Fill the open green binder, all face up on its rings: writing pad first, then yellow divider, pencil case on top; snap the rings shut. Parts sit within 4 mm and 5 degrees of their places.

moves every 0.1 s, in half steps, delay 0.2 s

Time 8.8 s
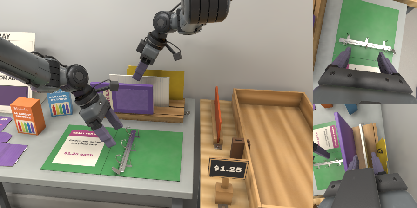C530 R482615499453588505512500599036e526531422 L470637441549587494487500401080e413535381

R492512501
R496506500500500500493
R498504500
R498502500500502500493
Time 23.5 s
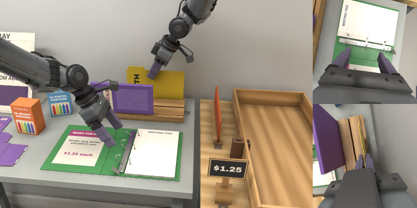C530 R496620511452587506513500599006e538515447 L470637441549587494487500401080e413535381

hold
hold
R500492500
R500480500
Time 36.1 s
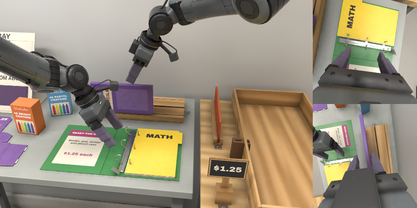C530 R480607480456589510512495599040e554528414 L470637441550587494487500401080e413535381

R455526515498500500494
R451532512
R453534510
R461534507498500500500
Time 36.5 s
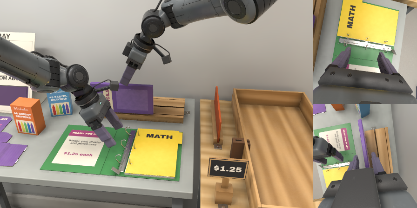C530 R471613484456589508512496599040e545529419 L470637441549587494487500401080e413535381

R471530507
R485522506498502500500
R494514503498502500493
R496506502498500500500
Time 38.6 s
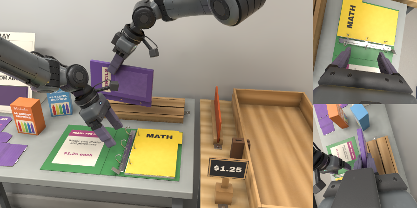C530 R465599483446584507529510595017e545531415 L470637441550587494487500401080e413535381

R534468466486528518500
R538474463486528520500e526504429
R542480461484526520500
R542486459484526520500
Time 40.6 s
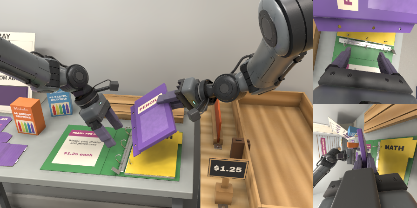C530 R506613444423544546554584511017e550527364 L470637441549587494487500401080e413535381

R506532497491516511500
R504526500495510507500
R502522502496506504500
R500520500
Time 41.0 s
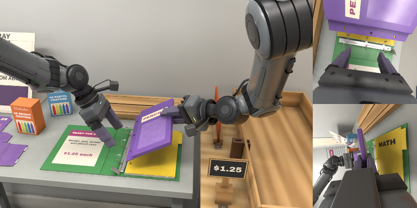C530 R507621443426540554546589497017e548530368 L470637441549587494487500401080e413535381

R500516500
R500512500
R500506500
R500504500
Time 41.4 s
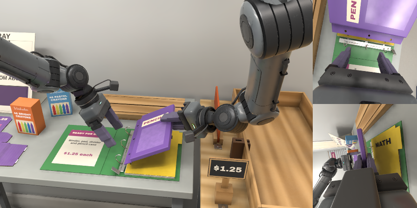C530 R507625443426540555544589495017e548531373 L470637441549587494487500401080e413535381

hold
hold
R500500500
hold
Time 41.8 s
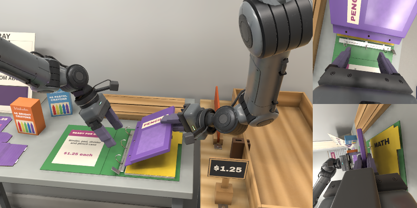C530 R507626443426540554544589495017e548531373 L470637441549587494487500401080e413535381

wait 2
R498502502
R498504502498500498500
R498506502
R498508500
R500510500
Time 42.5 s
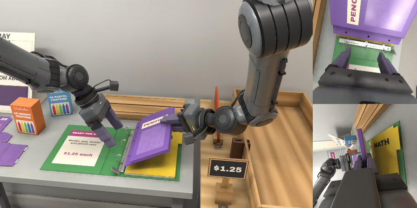C530 R507627443426541554545589494017e547531374 L470637441549587494487500401080e413535381

R500514500
R500514500500500498500
R500512500
R500510500
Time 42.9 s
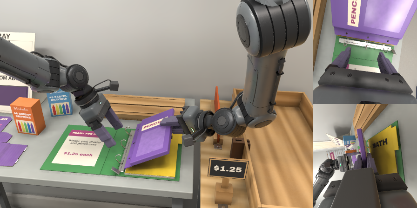C530 R507630443427541554546589494017e547532377 L470637441549587494487500401080e413535381

hold
hold
hold
R500500500500500500524
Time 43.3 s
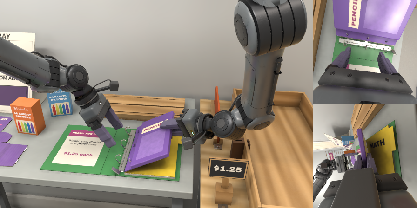C530 R507631443427542554546589494017e547532379 L470637441549587494487500401080e413535381

hold
hold
hold
hold
hold
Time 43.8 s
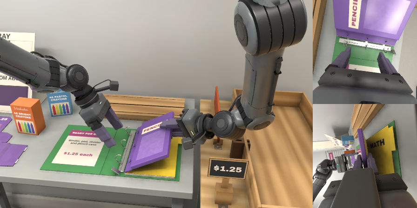C530 R507631443427542554546589494033e547532379 L470637441549587494487500401080e413535381

R502504500500500498500
R506514499499500490500
R510524499498500482500
R514532498497500474500
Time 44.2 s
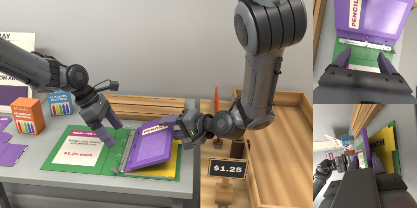C530 R507632443428543554548588494041e547532378 L470637441550587494487500401080e413535381

R520532498497500474500
R526522497498502482500
R528512497499502490500
R528504497
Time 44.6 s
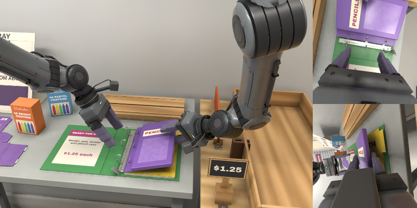C530 R512639443437556553563578492041e545532374 L470637441549587494487500401080e413535381

R526500497
R520500498
R512500499
hold
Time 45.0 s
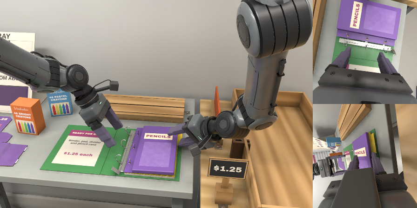C530 R517639442438558553564576492041e548531375 L470637441550587494487500401080e413535381

hold
hold
R498492500500500498493 L492498487500500500460
R496480496500500496500 L484498468500500500460
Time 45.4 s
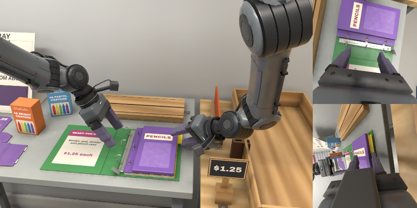C530 R518639442438558553564576492041e548531375 L470637441550587494487500401080e413535381

R486466484499500490500 L470500437500500502460
R473452475498500486493 L462502418e469488427
R457454461498500482493e456470402 L465516411500498502500e468486435
R444466454497500478493e443468408 L479528420500498504460
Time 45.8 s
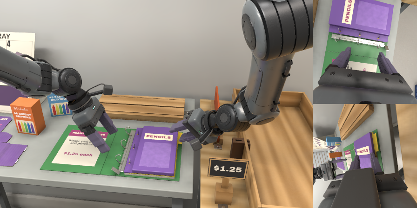C530 R515632439442562553569572491030e545527360 L464637428549587494487500401072e409534369

R438484451499500478493 L499534438500500504460
R435504447499500478493 L511536458500500502460
R440526453497500478493 L514526482500500502460
R449542460498500480494 L510514497
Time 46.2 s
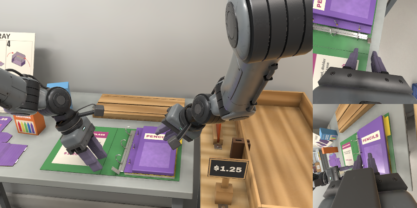C530 R501628428453572551580559490016e532521344 L463644414547588494488500401033e406532363

R466548470498500484495 L506506501500500500500
R482544482499500488500
R491532493499500492497
R498518498
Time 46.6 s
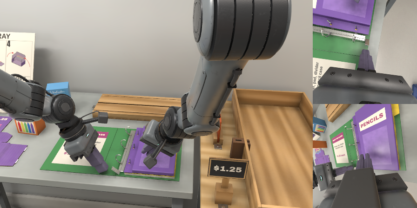C530 R493638421463578550587548489005e524522343 L464646414546588494488500401000e407533364

hold
R500502500
hold
hold
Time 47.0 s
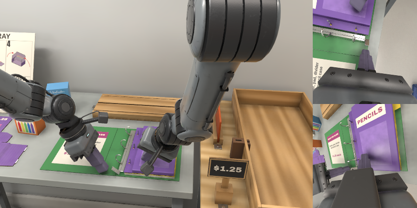C530 R493640421464579550588547489000e523522345 L464646414546588494488500401000e407533364

R500504500 L502500500
R500508500 L506500499
R500512500 L508500499
R500512500 L510500499
R500514500 L510498501
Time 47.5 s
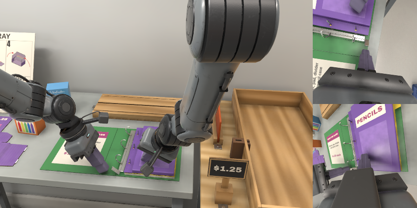C530 R493641421464579550588547489000e523523346 L465646413546588494488500401000e408532364

L510498501
L508496499
L512494499
L516492498
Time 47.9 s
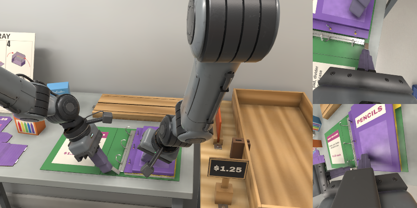C530 R493641421463578550587547490000e523523346 L467646413546589494488500401000e409532364

L518490498
L514494496
L510496497
L508498499
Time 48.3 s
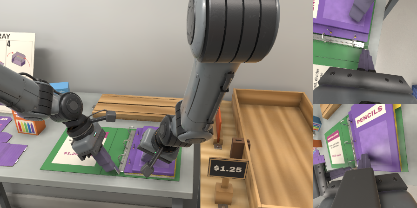C530 R493641421463578550587548490000e523523346 L470644413546588494488500401000e410532364

L506498501
hold
hold
hold
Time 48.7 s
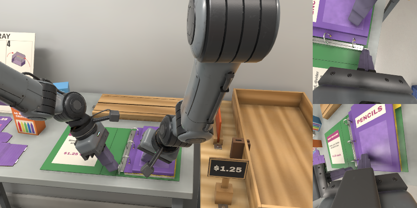C530 R493641421463578550587548490000e523523346 L472644413546589494488500401000e410532364

R500508500 L496496498
R500500500500500498525 L490490499500500500525
R504480498 L478478501500500500500
R508456497500500500540 L466464500500500500540
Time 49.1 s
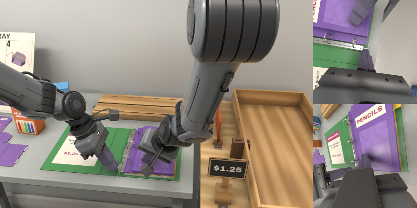C530 R493641421464579550588547490000e523523345 L470642413546588494488500401000e410532362

R515434494500500500540 L455446495500500500540e473484457
R521420491500500500540 L451432494500500500540e472478449
R525412489500500500540 L449424494500500500540e480474446
R527410491500500500540 L449420492500500500540e488472449
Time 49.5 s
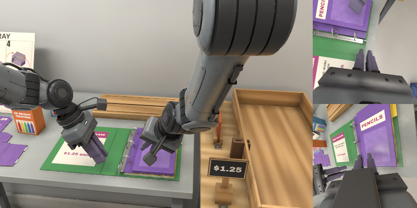C530 R497625420464579550588547489038e525515336 L460629412546589495488500401033e405528353

R525418491500500500540 L451426492500500500540e495474456
R521430493502500500535 L457438493500500500539e502480468
R516450496 L471456495e506488481
R510468497 L484474498e505494491
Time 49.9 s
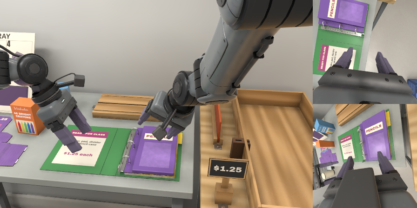C530 R502608418464579550588547490094e528505326 L450614411546589495488501401091e403522343

R504486500500500500500 L494490501
hold
L500500500
hold
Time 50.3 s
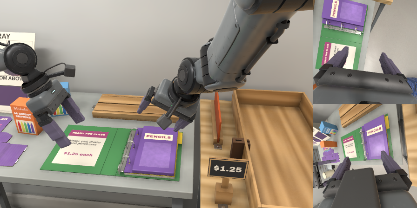C530 R502605418464579550588547490094e529502324 L449611410546589495488500401094e404521341

hold
hold
hold
hold
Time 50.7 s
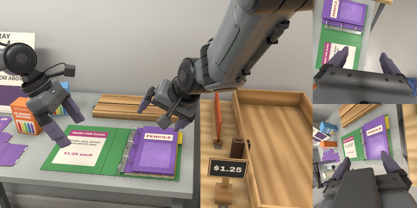C530 R502605418464579550588547490094e529502324 L449611410546589495488500401094e404521341

hold
hold
hold
hold
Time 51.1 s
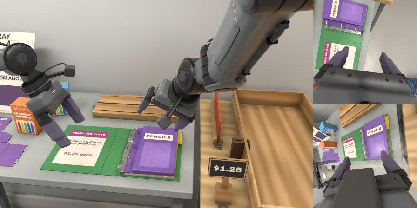C530 R502605418464579550588547490094e529502324 L449611410546589495488500401094e404521341

done
